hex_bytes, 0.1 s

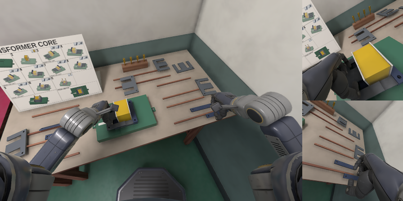R 271 480 279, 0 100 0, 0 0 100, 16, tips 17 25 107, 17 69 108, 6 43 74, -10 40 66, -22 39 59. L -191 541 287, 21 98 6, 30 -1 -95, 28, tips 16 -17 107, 16 -76 108, 7 -43 72, -10 -41 63, -22 -39 56. Base. Head 0 55. Camera 592, 0 82 57, 100 0 0

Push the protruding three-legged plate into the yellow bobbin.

800800800800800800D458008008008008008008008008008008008008008008007708057E9800800800B528008008008008008008008008008008008007FD800811800800800800800
